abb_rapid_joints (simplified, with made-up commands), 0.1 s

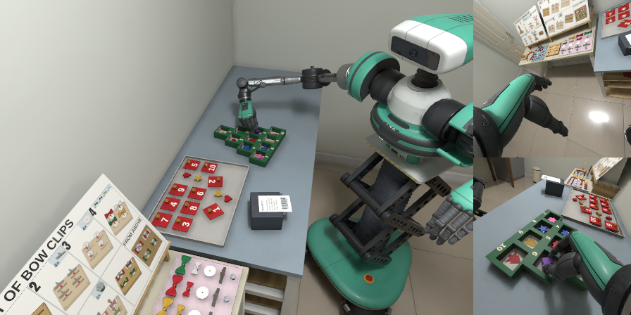R joints 18 65 -3 56 107 -98 -72, 362 -525 48, -32 27 -91, 63 78 1, 6, tips 15 31 125, 16 60 126, 6 44 68, -10 42 60, -21 40 55. L joints 92 107 -51 129 98 -81 25, 365 379 360, -1 0 -100, -100 1 1, 96, tips 15 12 123, 21 -106 124, 4 -106 125, -13 -107 122, -28 -104 102. Torso joints 230. Base. Camera 982 585 928, -32 -69 -64, -91 42 0
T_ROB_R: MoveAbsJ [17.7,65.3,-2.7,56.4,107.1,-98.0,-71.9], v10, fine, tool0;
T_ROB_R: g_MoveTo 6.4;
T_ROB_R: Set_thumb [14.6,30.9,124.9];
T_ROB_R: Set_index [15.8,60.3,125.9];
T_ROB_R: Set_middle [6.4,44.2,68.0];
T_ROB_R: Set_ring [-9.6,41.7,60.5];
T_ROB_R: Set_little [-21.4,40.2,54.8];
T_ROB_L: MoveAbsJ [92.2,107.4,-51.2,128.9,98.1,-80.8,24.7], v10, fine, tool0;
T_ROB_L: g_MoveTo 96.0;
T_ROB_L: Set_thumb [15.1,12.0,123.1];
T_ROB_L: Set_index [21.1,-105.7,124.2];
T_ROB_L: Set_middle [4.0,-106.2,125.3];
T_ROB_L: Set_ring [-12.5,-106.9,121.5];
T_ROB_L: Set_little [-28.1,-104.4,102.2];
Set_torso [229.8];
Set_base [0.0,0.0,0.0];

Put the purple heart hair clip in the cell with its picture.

T_ROB_R: MoveAbsJ [18.6,64.5,-3.6,55.3,105.9,-97.6,-72.8], v60, fine, tool0;
T_ROB_R: g_MoveTo 0.0;
T_ROB_R: Set_thumb [14.9,36.9,123.6];
T_ROB_R: Set_index [16.4,54.7,124.7];
T_ROB_R: Set_middle [6.4,44.1,68.1];
T_ROB_R: Set_ring [-9.7,41.7,60.5];
T_ROB_R: Set_little [-21.1,40.2,54.9];
Set_base [0.0,-0.1,0.0];
